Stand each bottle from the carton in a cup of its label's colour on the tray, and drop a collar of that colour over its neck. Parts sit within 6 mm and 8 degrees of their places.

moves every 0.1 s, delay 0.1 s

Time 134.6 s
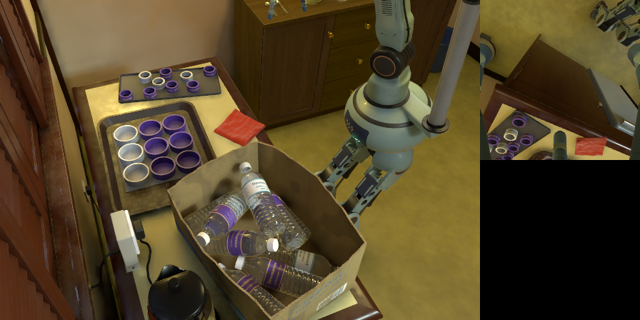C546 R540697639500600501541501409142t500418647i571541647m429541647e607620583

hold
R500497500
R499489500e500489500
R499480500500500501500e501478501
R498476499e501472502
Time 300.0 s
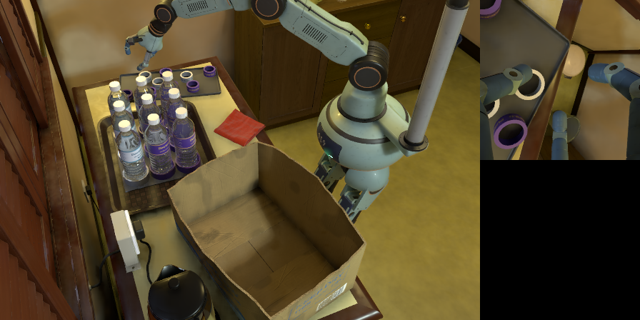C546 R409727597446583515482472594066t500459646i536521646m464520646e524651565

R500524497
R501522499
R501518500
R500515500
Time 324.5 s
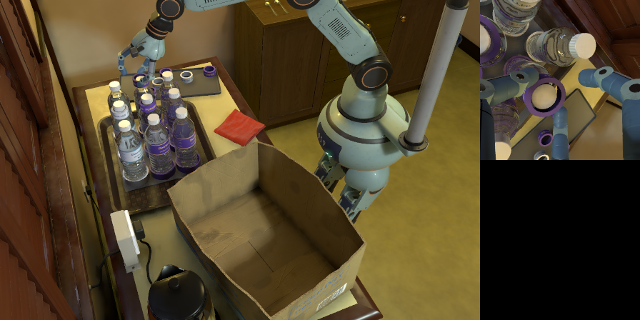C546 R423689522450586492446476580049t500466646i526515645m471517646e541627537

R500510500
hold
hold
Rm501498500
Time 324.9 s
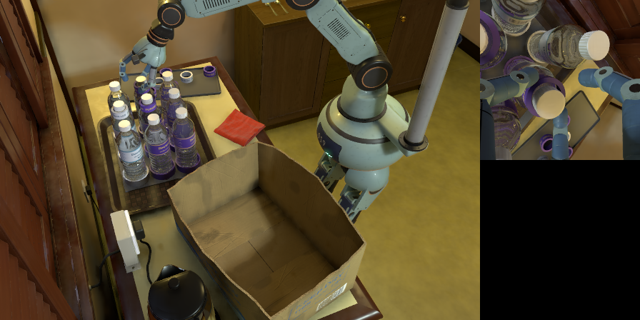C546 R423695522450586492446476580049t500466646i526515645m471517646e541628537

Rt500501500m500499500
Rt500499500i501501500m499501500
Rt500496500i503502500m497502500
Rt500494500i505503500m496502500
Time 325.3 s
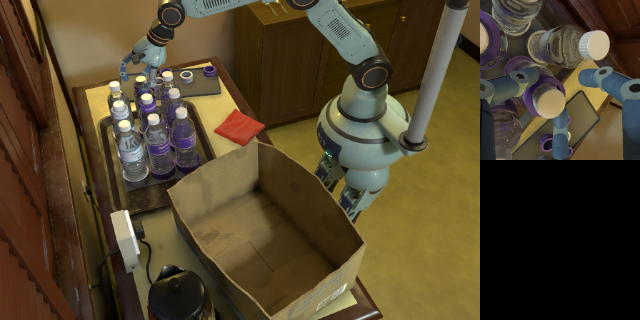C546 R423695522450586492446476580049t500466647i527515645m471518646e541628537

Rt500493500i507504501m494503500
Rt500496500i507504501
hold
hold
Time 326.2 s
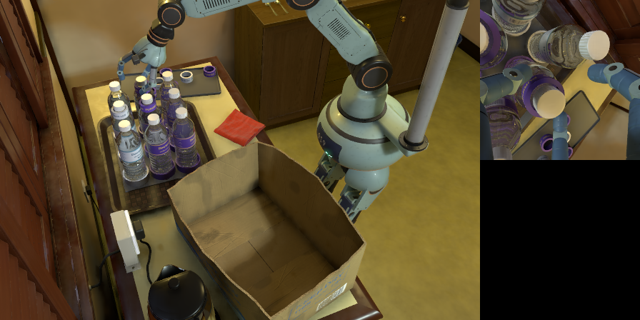C546 R423695522450586492446476580066t500459647i535520646m464521646e541628537

R510500529503494494500
R500498540505497495500
R490501546506500496500
R485507547505503498500
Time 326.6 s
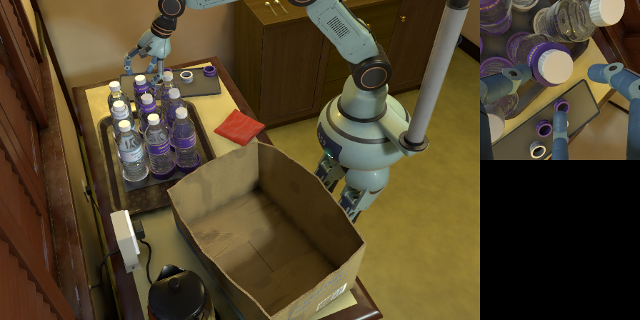C546 R428696531456590492438477575066t500458647i535520646m464521646e541627541

R492516545503507501500
R503523544502510502500
R513524544502512503500
R518522544501513503500
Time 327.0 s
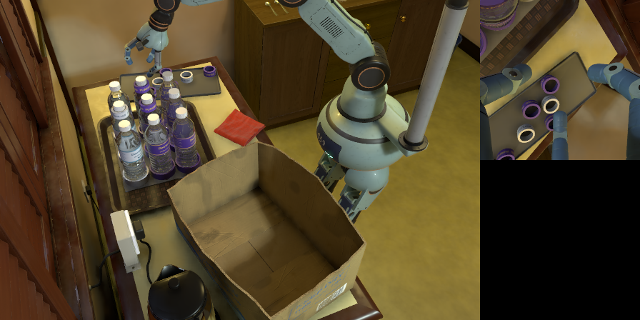C546 R424701551458591500443473578066t500459647i535520646m464521646e537631548

R521519543500514504500
R523518542500514504500
R525518542500513504500
R526518541500513504500
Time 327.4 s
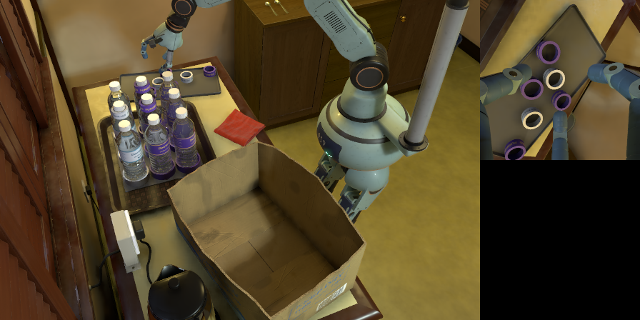C546 R431710571454588509461470587066t500459647i535520646m464521646e543625553

R526521541499514504500
R524523537499514505500
R521526530498513505500
R516526522497512505500
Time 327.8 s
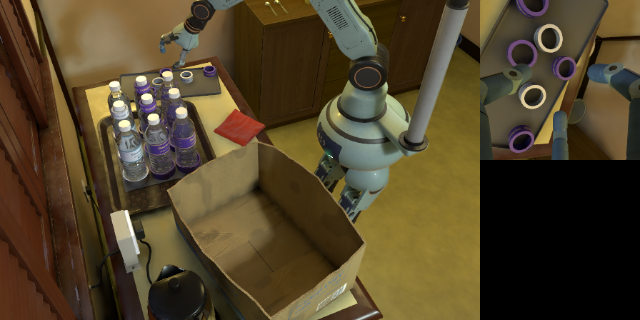C546 R444720591450585519484470594066t500459647i535520646m464521646e548623557

R509517512
hold
hold
hold
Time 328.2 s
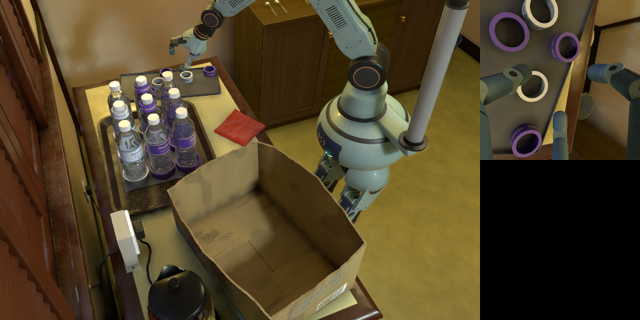C546 R448727597448583521495472596066t500459647i535520646m464521646e547623560

R499500500500501500500
R499502500500500500500
R499511500500498500500
R500519501500496500500
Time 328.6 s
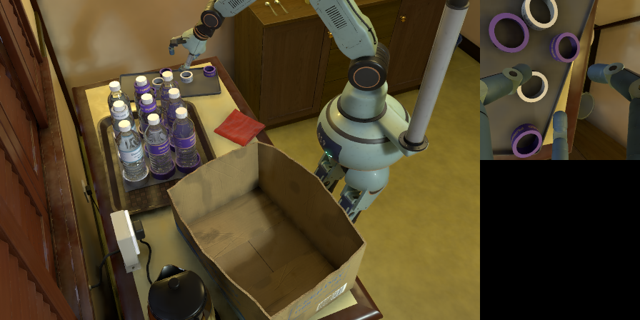C546 R448727597448583522496472596066t500459647i535520646m464521646e547623560

R499522501
R500521500
R500518499500499500500
R500515499
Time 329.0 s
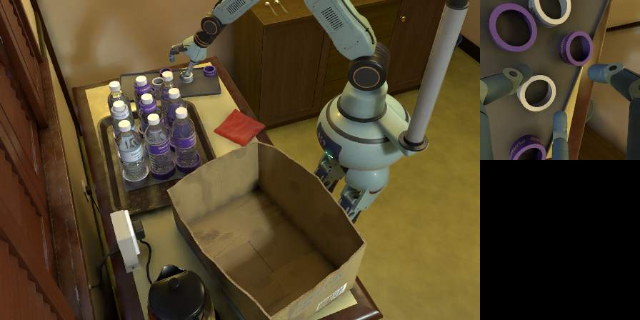C546 R448736597448583520492472596066t500459647i535520646m464521646e543627562

R500509500
hold
hold
hold
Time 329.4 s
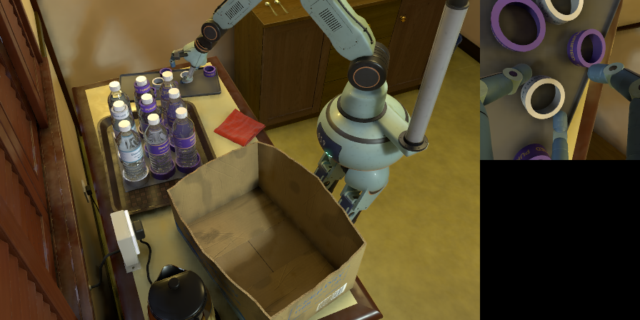C546 R448740597448583520492472596066t500459647i535520646m464521646e541629562

Rt500511500i491495500m510494500
Rt500503500i497498500m503498500
Rt500503500i497498500m503498500
Rt500505500i496498500m504498500
Rt500505500
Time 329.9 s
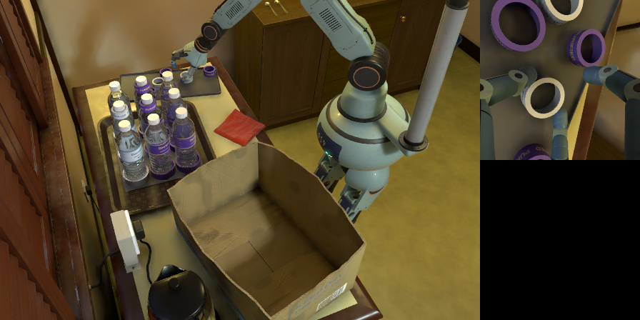C546 R448740597448583520491472596056t500463647i531518646m469518646e541629562

Rt500505500
Rt500502499m502498499
Ri499499499m502497499
hold
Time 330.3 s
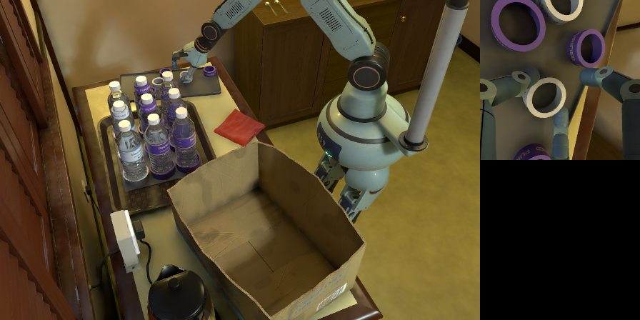C546 R448740597448583520491472596049t500467647i527516646m471518647e541629562

hold
hold
R499484499
R498468497500499499500
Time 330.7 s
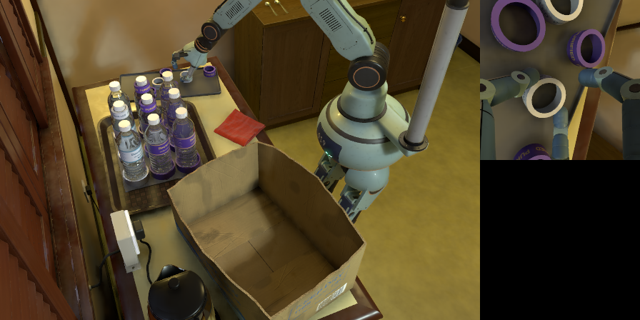C546 R448740597448583519491472596048t500467646i527515646m471518646e541629562

R496458490499497499500
R492456482499496499500
R488456474499495498500
R485459468499494498500
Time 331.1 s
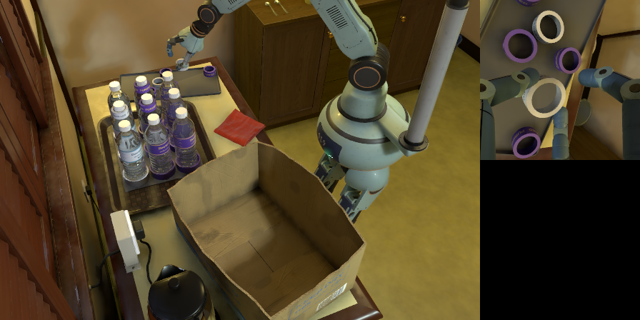C546 R445721591448584517487473595048t500467646i527515646m471517646e548623559

R483462464499493499500
R482464463499493499500
R483466461499493500500
R483467459499493500500
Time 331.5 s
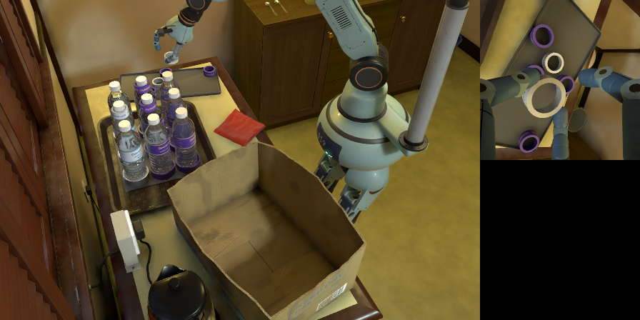C546 R439706578449585511478474594048t500467646i527515646m471517646e550620553

R484469459499494500500
R484470458499494500500
R484471457499493500500
R485472455499493500500
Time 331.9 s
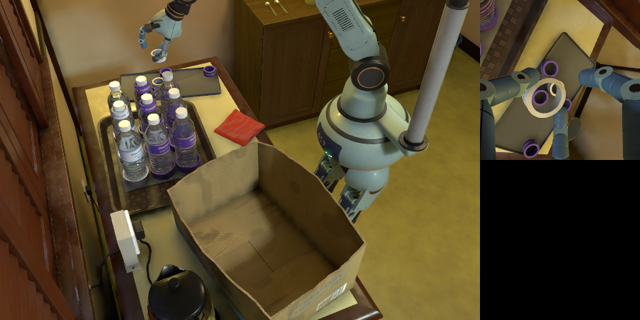C546 R431691557448585505468475591048t500467646i527515646m471517646e550620548

R487474454499493500500
R488476452500494501500t500503499i499500500m502496499
R489480451500494501500
R491484448500493501500
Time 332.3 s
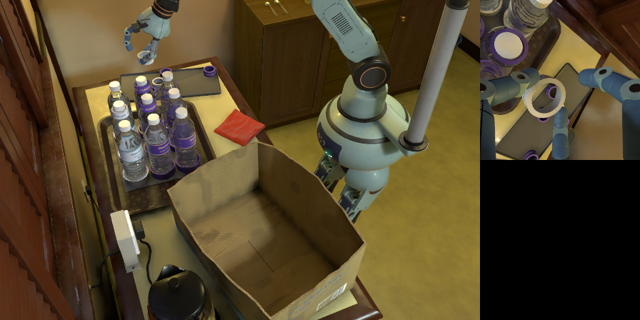C546 R425680536447585500460475588048t500467646i526515646m471517646e546623542

R493490447500493501500
R494494447500494501500
R496499445500494501500
R498503445500494501500
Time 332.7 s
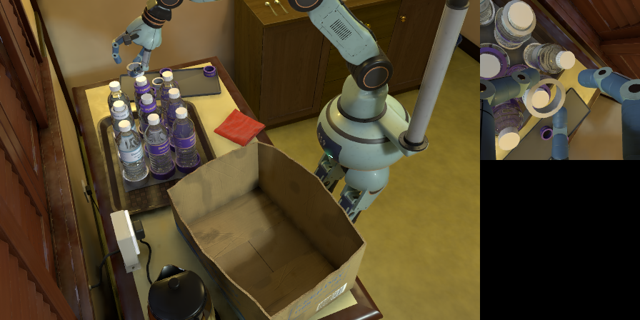C546 R423676512447585495451475584047t500468646i526515645m471517646e542627534

R501505446501493502500
R502508447500493502500
R503509452500494502500
R503509461500495501500
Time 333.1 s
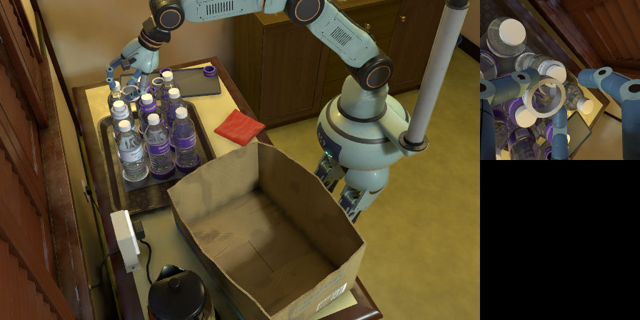C546 R423678491446584491445473579047t500468646i526515645m471517646e540632525

R502506478500496501500
hold
R500500500
hold
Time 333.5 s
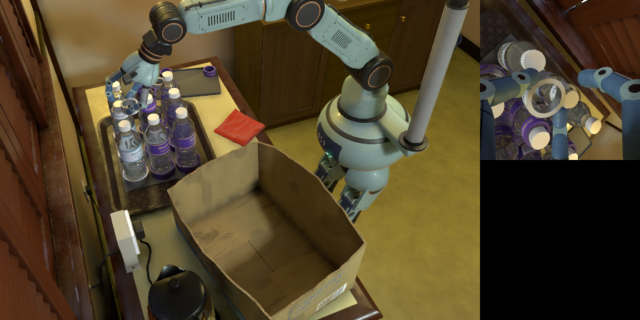C546 R424680480445583488441472576047t500468646i526515645m471517646e539634520

R499501498t500502500m503498499
R495504490
R491507481
R490513480500500499500
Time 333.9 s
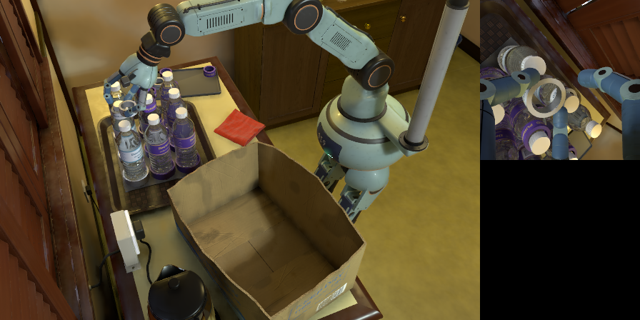C546 R423681478445583488441472576047t500468646i526515645m472517646e538635519

R492518484
R496521491
R499522497
R500520500
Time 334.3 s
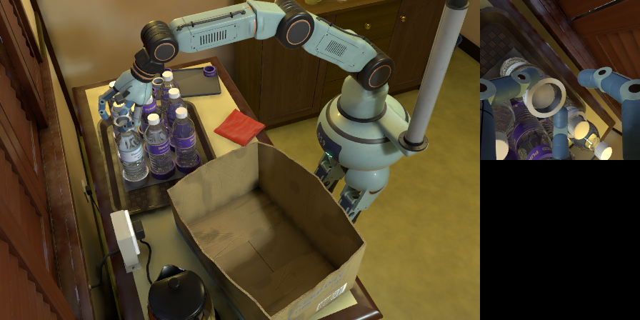C546 R420690471446583488441472576047t500468646i526515645m472517646e533643515

R499516501
R500510500
R500503500
hold
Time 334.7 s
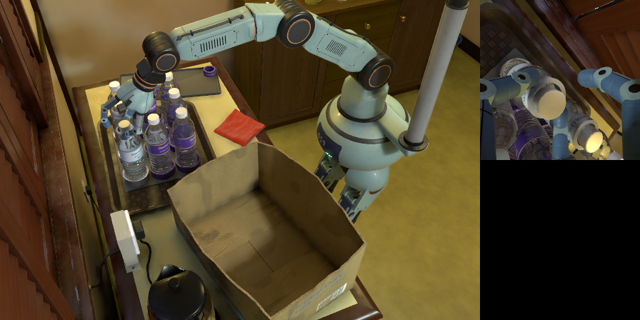C546 R420695471446583488441472576047t500468646i526515645m472517646e533643515

hold
Rt500502500m501497500
Rt500501500m501499500
Rt500499500i501501500m499500500
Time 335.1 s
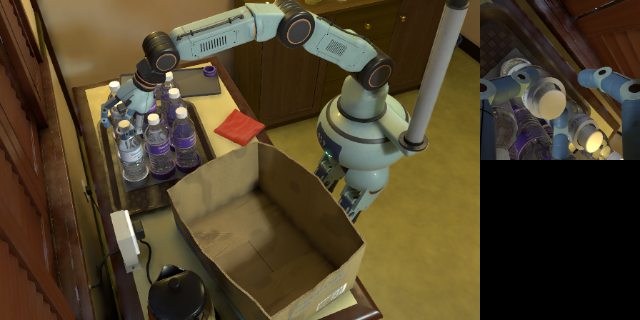C546 R420695471446583488441472576048t500467647i526515645m471518646e533643515

Rt500497500i503502500m498501500
Rt500495500i505503500m496502500
Rt500491500i508504501m492504500
Rt500494500i507504501m495502500
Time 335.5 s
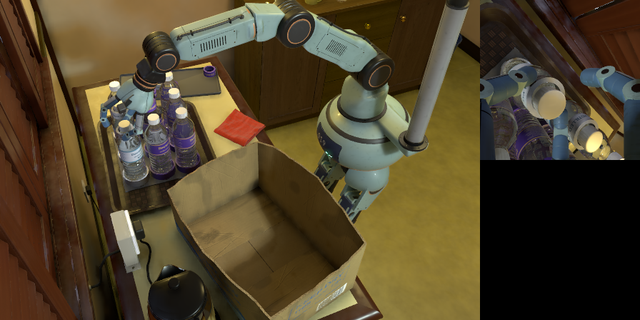C546 R420695471446583488441472576055t500463647i529517646m469519647e533643515

Ri506503501
Rm499500500
hold
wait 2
R506484504499502500500
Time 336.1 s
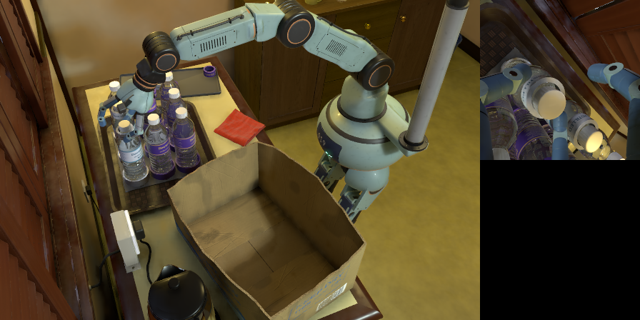C546 R420695471446583488441472576066t500458647i536521647m465521646e533643515

R513469510498503500500
R515465525498503500500
R514472539499504499500
R510481548499505498500
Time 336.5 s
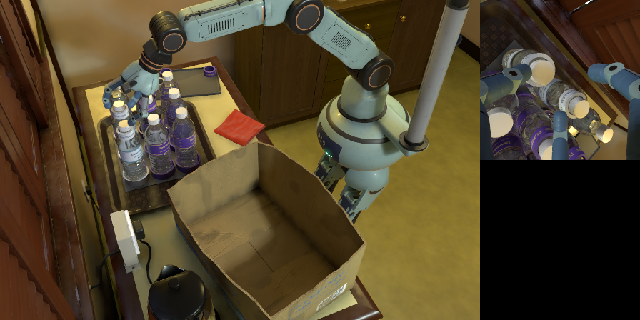C546 R425683479445583488444474579066t500458647i536521647m464521646e539635519

R507488552499505498500
R506493554500505498500
R506496555501506498500
R505499555500506499500
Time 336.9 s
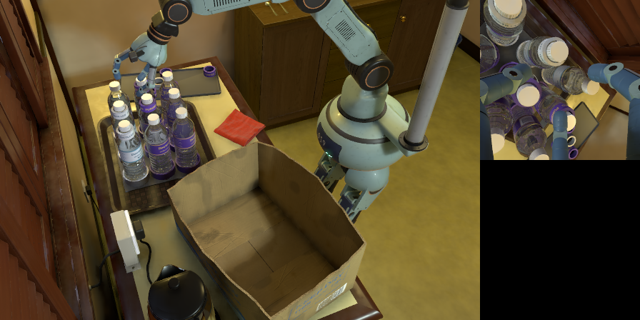C546 R427679499446584491449476583066t500458647i536521647m464521646e545626529

R505501554500505499500
R505505554501505499500
R505509553501505499500
R503513551501506499500
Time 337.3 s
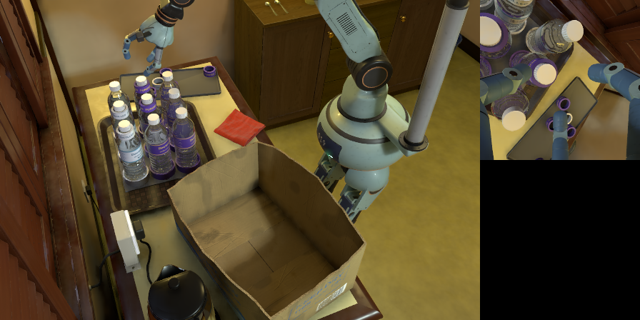C546 R430679524447585496455477586066t500458647i536521647m464521646e549621538

R503519550501506499500
R502525549501505500500
R503529547501505500500
R503533543501505499500
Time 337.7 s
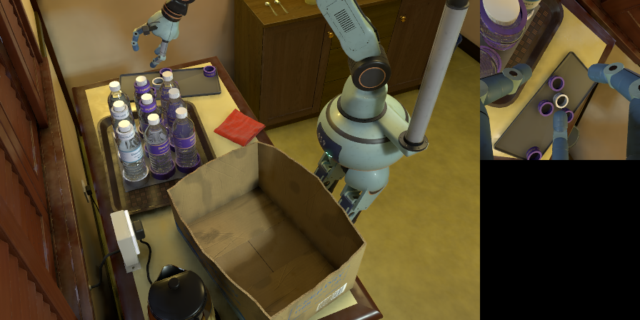C546 R431689549447585501463476590066t500458647i536521647m464521646e550620545

R504535540501505499500
R504538538501505500500
R505541537501505500500
R506543533501504499500
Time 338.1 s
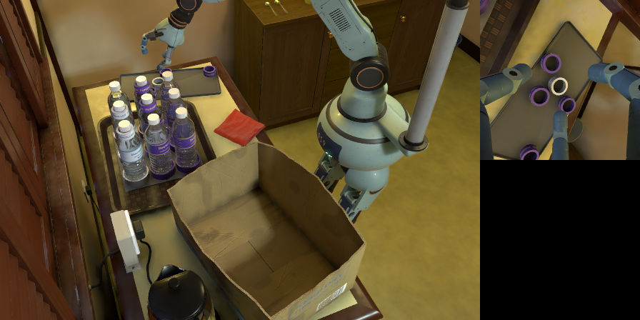C546 R433705567449586506470476592066t500458647i536521647m464521646e547622550

R506544531501504500500
R505541527501504500500
R504535520501504500500
R503521511
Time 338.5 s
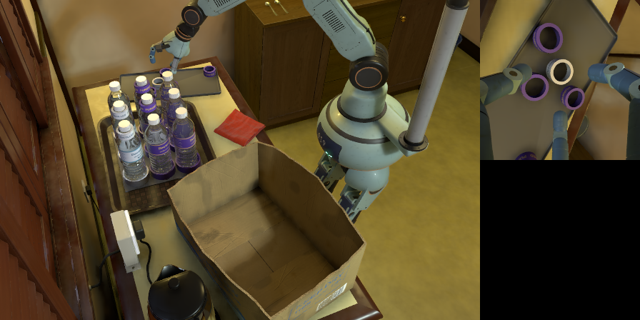C546 R435723580450586509475475594066t500458647i536521647m464521646e542627556

R501507503
hold
hold
R499510500500502500500
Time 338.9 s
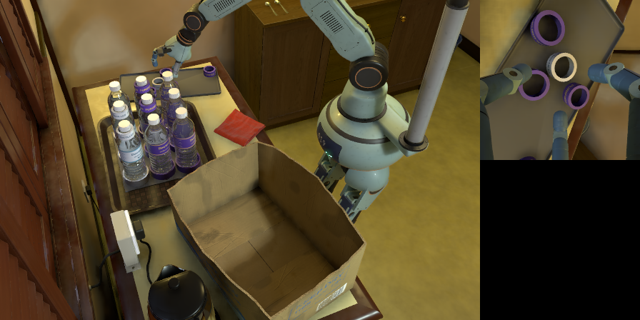C546 R436727582449586511476474594066t500458647i536521647m464521646e540628557

R499520501500504500500
R500523501
R500520500500501500500
R500518500
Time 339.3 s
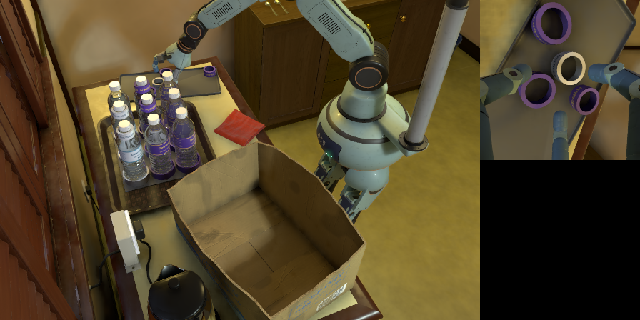C546 R435734582450586512479474594066t500458647i536521647m464521646e538631557

R500514500
R500509500
R500503500
hold
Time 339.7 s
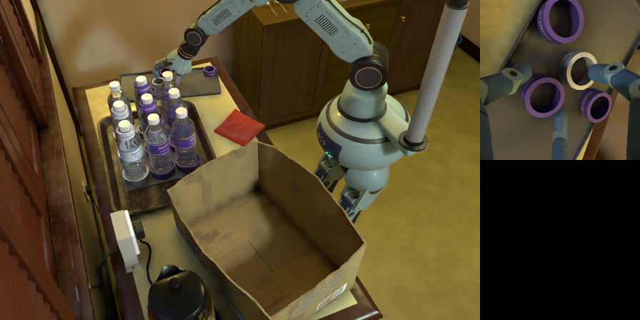C546 R435740582450586512480475595066t500458647i536521647m464521646e535634558

hold
Rt500507500i495497500m505497500
Rt500502500i498499500m501499500
Rt500503499i496498499m503498499
Rt500506500i496497500m504497500
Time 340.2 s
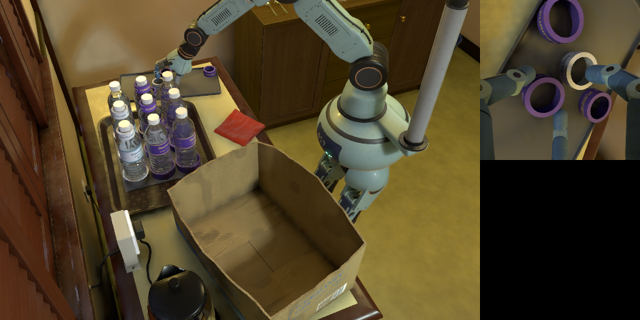C546 R435740582450586512480474595060t500462647i533519647m467520647e535634558

Rt500505500
Rt500505500i496498500
Rt500500499i496498500m499500500
Rt500503499i497499499m503498499
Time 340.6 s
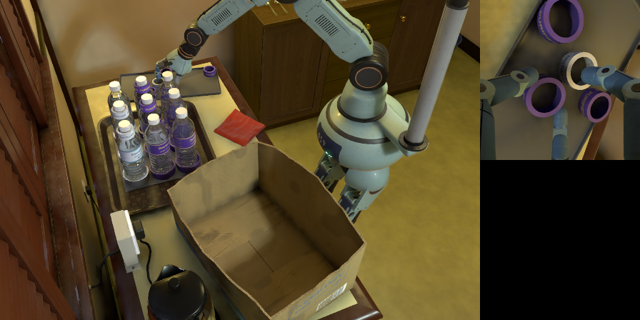C546 R435740582450586512480474595052t500466647i529517646m469518647e535634558

hold
hold
R500485499
R499470497500499499500m503497499
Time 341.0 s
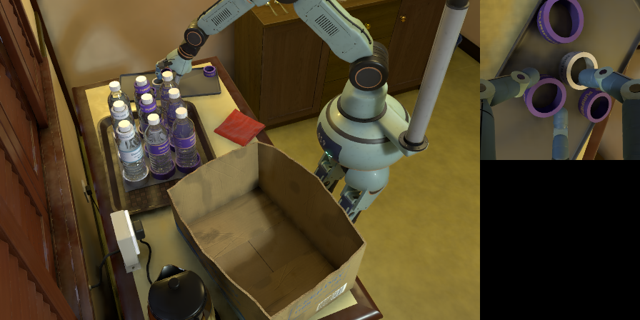C546 R435740582450586512480474595050t500467646i527516646m470518646e535634558

R498460492500498498500
R497455486500497498500
R495454479500496499500
R494456474500495499500
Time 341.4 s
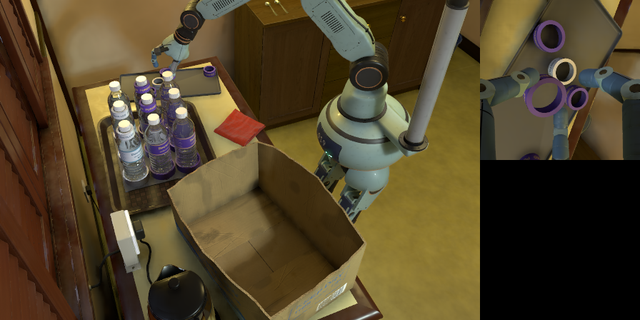C546 R435724578451587511477475594049t500467646i527516646m471518646e541628555

R493458469500494499500
R493460468500494500500
R494462466499494500500
R495461464499494500500
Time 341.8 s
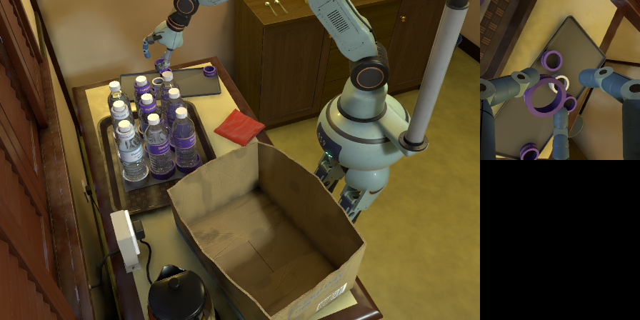C546 R432706566451587508469475592049t500467646i527516646m471518646e545624550

R496464463500494501500
R497466461500493501500t500503500m501497500
R498468459500493501500
R500471458500493501500
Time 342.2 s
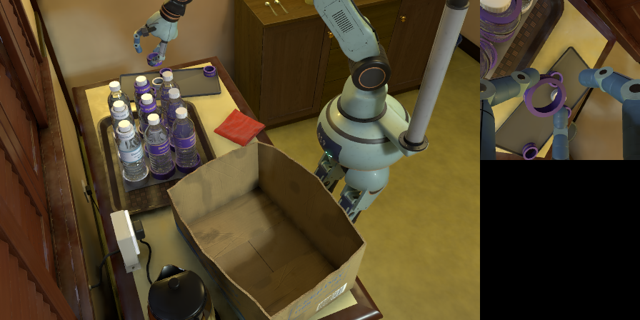C546 R430687547450587502459474588049t500468646i527516646m471518646e548621545

R503475456500493502500
R506480454500493501500
R508486451499493501500
R509492450499492500500
